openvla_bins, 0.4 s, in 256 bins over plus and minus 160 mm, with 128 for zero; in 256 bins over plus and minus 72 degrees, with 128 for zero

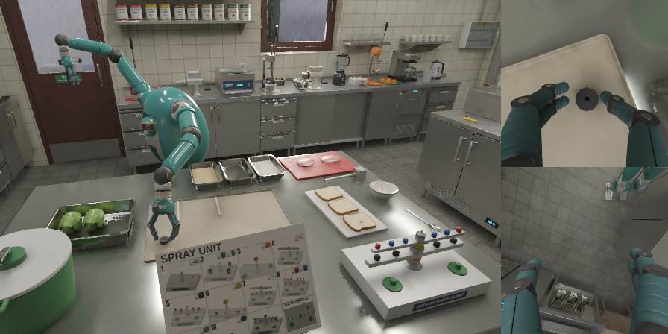R -1095 -525 1935, 0 90 44, 67 33 -67, 126, tips 0 -75 146, 12 74 147, -12 74 147. L -336 269 1223, 2 100 -3, -99 3 16, 45, tips 0 32 145, 12 -31 147, -12 -31 146. Base. Camera 812, 0 -90 -44

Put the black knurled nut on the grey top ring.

128 128 128 128 128 128 255 128 128 128 128 128 128 128 128 128 128 137 133 128 128 128 93 128 128 128 128 128 128 128 128 128 128 128 128
